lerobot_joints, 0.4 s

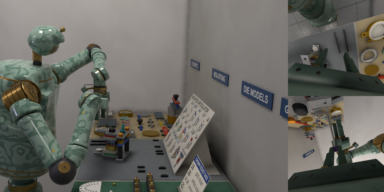R joints 41 28 -34 141 -125 69 154, 347 24 1099, 10 97 -22, -99 11 0, 13. L joints 134 41 -118 136 -98 82 -148, 344 157 1003, 0 -1 -100, 49 87 -1, 50. Torso joints 293. Base. Camera 441 -1476 1426, 7 98 -19, 100 -7 3
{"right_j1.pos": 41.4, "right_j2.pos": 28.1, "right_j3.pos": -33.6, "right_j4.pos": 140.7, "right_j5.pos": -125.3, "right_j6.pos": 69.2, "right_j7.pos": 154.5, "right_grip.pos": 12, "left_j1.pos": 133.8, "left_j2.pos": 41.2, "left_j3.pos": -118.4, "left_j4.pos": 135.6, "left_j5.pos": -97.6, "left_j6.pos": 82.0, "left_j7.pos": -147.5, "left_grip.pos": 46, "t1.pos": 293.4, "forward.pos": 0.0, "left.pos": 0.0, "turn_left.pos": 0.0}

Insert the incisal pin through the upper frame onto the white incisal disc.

{"right_j1.pos": 39.7, "right_j2.pos": 27.7, "right_j3.pos": -34.1, "right_j4.pos": 139.4, "right_j5.pos": -124.3, "right_j6.pos": 67.7, "right_j7.pos": 152.4, "right_grip.pos": 8, "left_j1.pos": 133.8, "left_j2.pos": 41.2, "left_j3.pos": -118.4, "left_j4.pos": 135.6, "left_j5.pos": -97.6, "left_j6.pos": 82.0, "left_j7.pos": -147.5, "left_grip.pos": 46, "t1.pos": 293.4, "forward.pos": -0.1, "left.pos": 0.0, "turn_left.pos": 0.0}
